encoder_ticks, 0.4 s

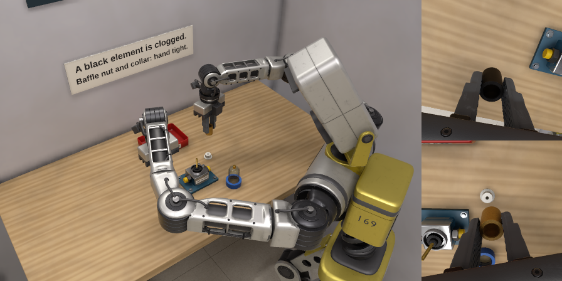R joints 101 24 -96 74 -80 91 -122, 526 -118 133, 0 0 -100, -14 -99 0, 25. L joints 93 31 -80 78 91 -101 27, 521 165 146, 0 0 -100, -35 -94 1, 25. Torso joints 366. Base. Camera -87 854 1047, 40 -65 -65, -85 -53 1
3199,2322,955,2893,1141,3086,657,25,3108,2401,1133,2934,3079,894,2353,25,366,0,0,2048

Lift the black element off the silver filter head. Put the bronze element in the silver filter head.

3232,2190,978,2858,1175,3112,629,20,3093,2491,1138,2888,3053,896,2303,19,367,0,0,2048
